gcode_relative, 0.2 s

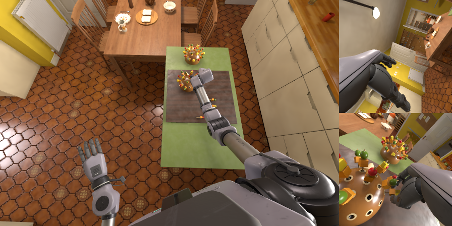R 626 -420 83, 4 -3 -100, 83 -55 5, 5, tips 11 33 123, 22 61 125, 5 45 63, -12 43 56, -28 40 51. L 331 315 261, 68 42 -61, -73 29 -62, 96, tips 15 12 123, 26 -105 124, 5 -106 125, -16 -106 122, -40 -102 103. Base. Camera 209 -18 840, 29 -11 -95, -35 -94 0

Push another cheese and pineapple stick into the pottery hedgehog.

T1 G91 G1 X-0.5 Y-0.5 Z5.0 A0.0 B0.0 C0.0 S9.7
T1 M100 (thumb) -0.2 -1.8 0.0
T1 M100 (index) 0.1 3.2 0.3
